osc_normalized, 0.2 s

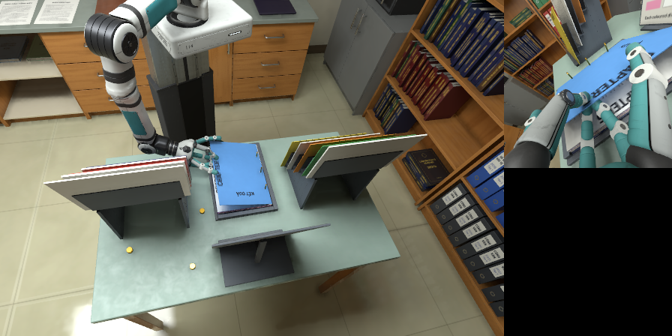R 404 -101 83, 57 77 -29, -10 -28 -95, 0, tips 0 -8 146, 89 -29 145, 6 5 146, -5 4 146, -89 -29 145. Base. Camera 990 -402 978, -43 37 -82, 56 83 8

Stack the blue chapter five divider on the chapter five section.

[-0.002, -0.012, -0.079, -0.021, 0.038, -0.001, 0.87, 0.000, 0.000, 0.000, 0.000, 0.000, 0.000, 0.000, 0.000, 0.000, 0.000, 0.000, 0.000, 0.000, 0.000, 0.000, 0.000, 0.000, 0.000]
